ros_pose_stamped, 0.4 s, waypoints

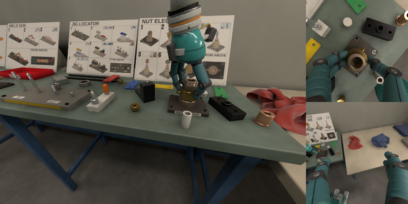R 289 -308 374, 79 18 -59, 23 -97 2, 126, tips 0 -75 146, 12 74 147, -12 74 147. L 457 136 56, 28 -14 -95, -48 -88 -1, 41, tips 0 29 145, 12 -28 146, -12 -29 146. Base. Head 37 31. Camera 180 54 182, 68 52 -52, 61 -80 0
right_pose: {position: {x: 0.2893, y: -0.3079, z: 0.3741}, orientation: {x: -0.884, y: -0.109, z: -0.452, w: 0.044}}
right_gripper: {position: 0.1261}
right_thumb: {thumb_x: 0.0000, thumb_y: -0.0749, thumb_z: 0.1456}
right_index: {index_x: 0.0115, index_y: 0.0737, index_z: 0.1467}
right_middle: {middle_x: -0.0115, middle_y: 0.0737, middle_z: 0.1467}
left_pose: {position: {x: 0.4569, y: 0.1358, z: 0.0562}, orientation: {x: 0.957, y: -0.245, z: 0.155, w: 0.032}}
left_gripper: {position: 0.0411}
left_thumb: {thumb_x: 0.0000, thumb_y: 0.0293, thumb_z: 0.1449}
left_index: {index_x: 0.0115, index_y: -0.0285, index_z: 0.1462}
left_middle: {middle_x: -0.0115, middle_y: -0.0293, middle_z: 0.1463}
base: {forward: 0.0000, left: 0.0000, turn_left: 0.000}
head: {pan: 0.650, tilt: 0.550}

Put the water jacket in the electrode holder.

right_pose: {position: {x: 0.2892, y: -0.3078, z: 0.3742}, orientation: {x: -0.884, y: -0.109, z: -0.452, w: 0.044}}
right_index: {index_x: 0.0115, index_y: 0.0736, index_z: 0.1468}
right_middle: {middle_x: -0.0115, middle_y: 0.0736, middle_z: 0.1468}
left_pose: {position: {x: 0.4569, y: 0.1360, z: 0.0518}, orientation: {x: 0.956, y: -0.245, z: 0.155, w: 0.032}}
left_gripper: {position: 0.0275}
left_thumb: {thumb_x: 0.0000, thumb_y: 0.0274, thumb_z: 0.1444}
left_index: {index_x: 0.0115, index_y: -0.0270, index_z: 0.1457}
left_middle: {middle_x: -0.0115, middle_y: -0.0273, middle_z: 0.1458}
head: {pan: 0.647, tilt: 0.548}
